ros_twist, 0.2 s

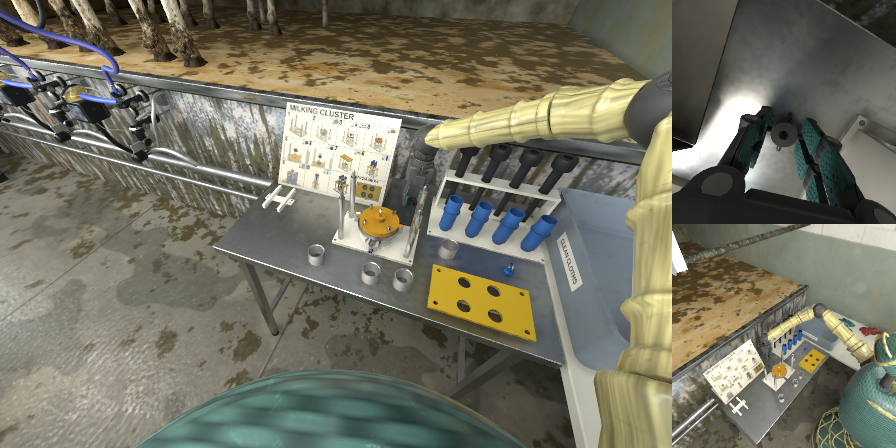R 874 -200 21, 0 0 -100, -11 -99 0, 41. Camera 131 7 624, 70 7 -71, 10 -100 0

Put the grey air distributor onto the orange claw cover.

twist: {linear: {x: 0.000, y: 0.000, z: 0.000}, angular: {x: 0.00, y: 0.00, z: 0.00}}
gripper: {position: 0.020}
